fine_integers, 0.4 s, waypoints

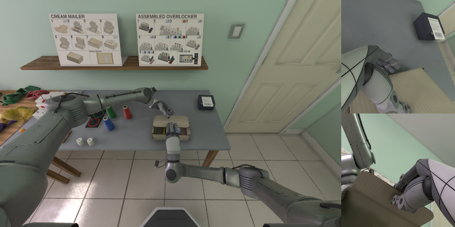R 542 4 931, 100 1 -7, 7 1 100, 0, tips 17 43 133, 25 56 135, 8 57 134, -11 57 132. L 687 5 871, -52 -71 -47, -80 22 55, 83, tips 10 -1 134, 25 -101 135, 7 -101 135, -12 -101 131. Base. Head 0 46. Camera 137 1 1449, 69 0 -72, 0 -100 0
54232,403,93077,12500,12695,11804,0,1738,4314,13345,2462,5607,13491,752,5658,13418,-1075,5675,13161,68680,454,87116,14971,-14270,1576,8334,1049,-99,13365,2503,-10052,13538,684,-10054,13512,-1174,-10107,13080,0,0,0,20,8008

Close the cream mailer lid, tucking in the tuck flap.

54188,412,92616,12251,12125,11867,0,2228,7963,11363,2076,3551,12380,560,4764,12904,-1069,4897,12773,68279,113,87096,14781,-14518,1479,8291,1040,-253,13381,2500,-10065,13537,682,-10067,13513,-1121,-10023,13148,-48,-49,0,22,8008
